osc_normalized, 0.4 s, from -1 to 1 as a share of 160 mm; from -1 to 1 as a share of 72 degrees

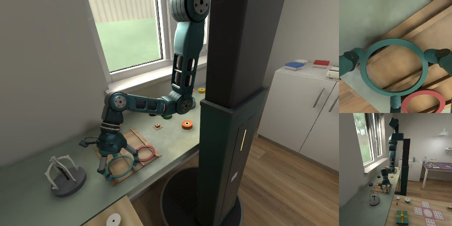R 101 367 27, 1 0 -100, 40 -92 0, 95, tips 0 -58 152, 48 27 152, -47 27 152. Base. Camera -331 447 481, 67 -52 -53, -65 -75 -8

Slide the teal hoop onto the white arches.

[0.000, -0.002, 0.152, 0.000, 0.000, 0.000, -0.08, 0.000, 0.000, 0.000, 0.000, 0.000, 0.000, 0.000, 0.000, 0.000, 0.000, 0.000, 0.000]
